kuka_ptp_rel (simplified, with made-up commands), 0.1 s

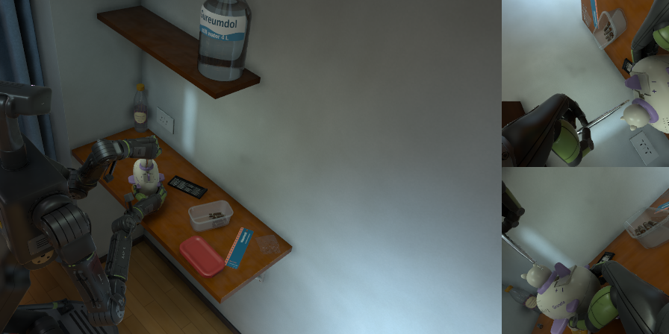R joints 5 21 -42 116 -30 -30 135, 460 17 80, 45 88 -11, 89 -46 -3, 73, tips 16 3 125, 21 92 126, 4 90 125, -12 85 121, -28 104 102. L joints 39 -9 -47 122 -33 -101 -53, 483 27 268, 74 62 -26, -62 78 10, 0, tips 18 -35 106, 19 -52 108, 6 -46 61, -10 -44 55, -23 -43 50. Torso joints 399. Base. Camera -286 -1063 1271, 61 49 -62, 71 -69 14

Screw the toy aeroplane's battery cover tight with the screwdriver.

R: PTP_REL {A1 -0.07, A2 -0.08, A3 0.02, A4 -0.14, A5 -0.13, A6 0.13, A7 0.04}
R: GRIP(58.4)
L: PTP_REL {A1 -0.46, A2 2.59, A3 -2.89, A4 0.70, A5 -2.11, A6 1.86, A7 2.72}
